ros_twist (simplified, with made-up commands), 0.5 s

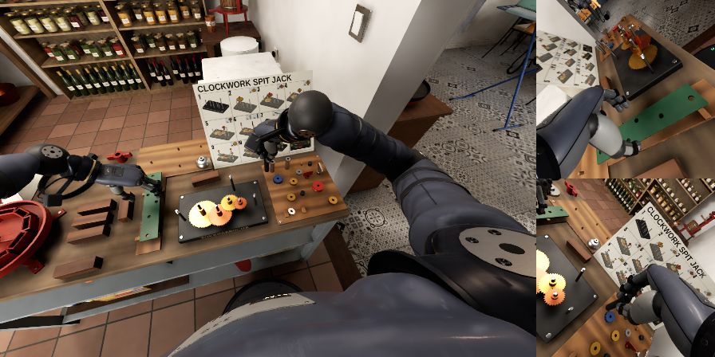R 452 -115 1022, 2 0 -100, 95 30 2, 4, tips 15 37 124, 24 56 125, 7 56 125, -10 42 56, -22 42 51. L 515 272 890, 0 -2 -100, 1 100 -2, 62, tips 15 -8 124, 24 -85 125, 7 -85 126, -10 -40 66, -21 -39 60. Base. Camera 120 -21 1405, 55 -16 -82, -28 -96 0

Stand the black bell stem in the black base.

right_twist: {linear: {x: 0.056, y: 0.195, z: -0.009}, angular: {x: 0.01, y: -0.02, z: -0.65}}
right_gripper: {position: 0.000}
right_thumb: {thumb_x: 0.000, thumb_y: 0.000, thumb_z: 0.000}
right_index: {index_x: 0.000, index_y: 0.000, index_z: 0.000}
right_middle: {middle_x: 0.000, middle_y: 0.000, middle_z: 0.000}
right_ring: {ring_x: 0.000, ring_y: 0.000, ring_z: 0.000}
right_little: {little_x: 0.000, little_y: 0.000, little_z: 0.000}
left_twist: {linear: {x: 0.000, y: 0.000, z: 0.000}, angular: {x: 0.00, y: 0.00, z: 0.00}}
left_gripper: {position: 0.061}
left_thumb: {thumb_x: 0.000, thumb_y: 0.000, thumb_z: 0.000}
left_index: {index_x: 0.000, index_y: 0.000, index_z: 0.000}
left_middle: {middle_x: 0.000, middle_y: 0.000, middle_z: 0.000}
left_ring: {ring_x: 0.000, ring_y: 0.000, ring_z: 0.000}
left_little: {little_x: 0.000, little_y: 0.000, little_z: 0.000}
cmd_vel: {linear: {x: 0.000, y: 0.000}, angular: {z: 0.000}}
